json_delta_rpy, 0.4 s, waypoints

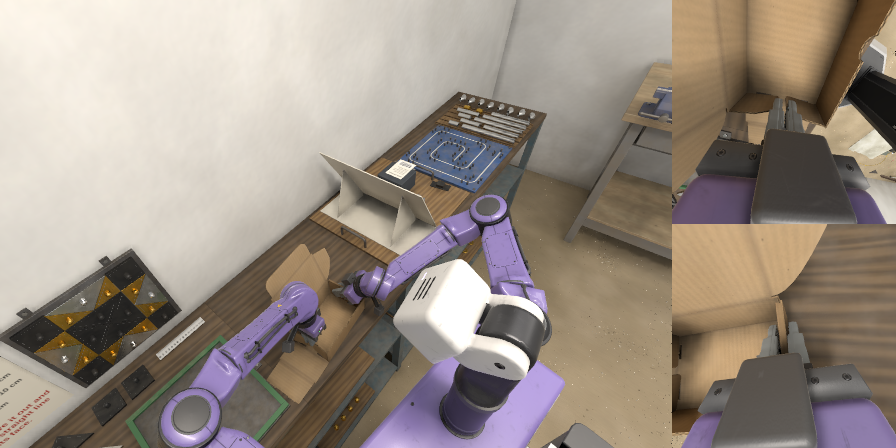R 528 -139 40, 69 18 -70, 26 -97 0, 15. L 454 35 62, 1 0 -100, -97 -26 -1, 7. Base. Camera 27 213 976, 56 -41 -72, -66 -74 -9

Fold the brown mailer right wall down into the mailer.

{"right": {"position": {"x": 2.0, "y": -0.2, "z": -4.6}, "rotation": {"roll": 0.0, "pitch": 0.5, "yaw": 0.0}, "grip": 0.15}, "left": {"position": {"x": 0.6, "y": 2.0, "z": -11.1}, "rotation": {"roll": 0.0, "pitch": 0.1, "yaw": 0.0}, "grip": 0.11}}
